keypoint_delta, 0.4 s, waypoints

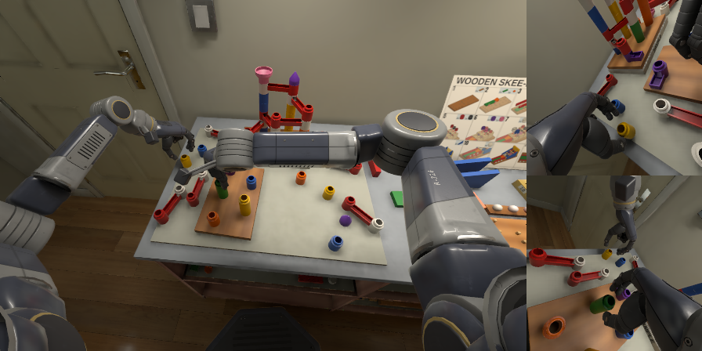R -122 479 366, 0 100 2, -54 -1 84, 41, tips 15 20 124, 23 76 125, 6 76 125, -10 42 59, -22 41 53. L -272 513 508, 0 100 0, -67 0 -74, 42, tips 15 -19 124, 23 -75 125, 6 -75 125, -10 -40 66, -21 -39 59. Base. Camera 1408, 0 78 62, 100 0 0

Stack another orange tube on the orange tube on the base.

R557478517505499495499499502t500498500i500500500m500499500r500499506l500499504 L499501499499500500505498507t500500500i500500500m500499500r500500500l500500499 B500500500
